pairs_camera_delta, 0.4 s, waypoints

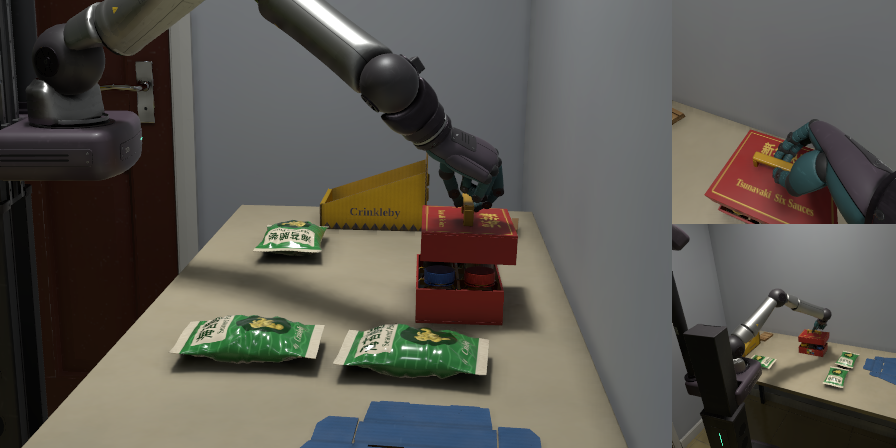R 193 -36 1383, 4 74 67, 99 3 -10, 9, tips 15 33 124, 23 57 126, 6 57 125, -10 42 56, -22 42 51. Base. Camera 458, 0 -97 -24

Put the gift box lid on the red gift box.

position x=+1 y=+4 z=-2 rotation rx=+0.0 ry=-0.7 rz=-0.4 grip=-9 thumb thumb_x=+1 thumb_y=+13 thumb_z=-4 index index_x=-1 index_y=-7 index_z=-2 middle middle_x=+0 middle_y=-7 middle_z=-3 ring ring_x=+0 ring_y=+0 ring_z=+0 little little_x=+1 little_y=-1 little_z=+1 | base forward=+0 left=+0 turn_left=+0.0
